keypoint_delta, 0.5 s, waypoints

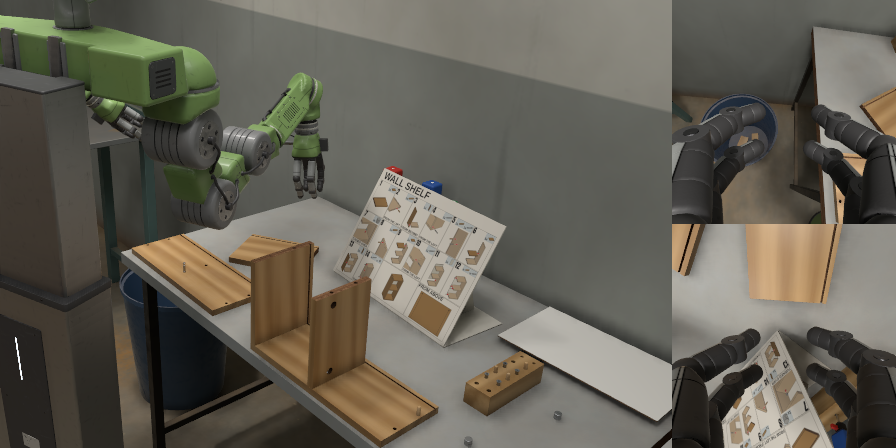R -32 696 1759, 9 99 -7, 23 4 97, 39, tips 18 -28 147, 18 28 147, -18 28 147, -18 -28 147. L -519 629 1974, 58 68 45, 68 -10 -73, 38, tips 18 31 147, 18 -24 146, -18 -26 146, -18 26 146. Base. Camera 909, 2 41 91, 100 -5 0

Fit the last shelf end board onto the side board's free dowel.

R503519512464496491493503490t500500500i500500500m500500500r500500500 L568523509497501489520510463t500490500i500507500m500509500r500491500
